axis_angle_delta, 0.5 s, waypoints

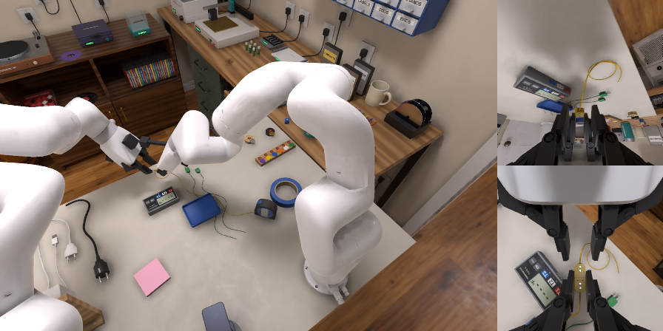R 543 27 877, 28 47 -83, 86 -51 0, 15. L 576 81 882, -28 -48 -84, 86 -50 0, 32. Camera -89 -28 1583, 59 -24 -78, -37 -93 0

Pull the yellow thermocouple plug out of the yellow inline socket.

right position: 0.0 0.0 0.0; gripper: 0.0
left position: -0.8 -1.3 -1.8; rotation: 0.01 0.23 -0.97 0.6
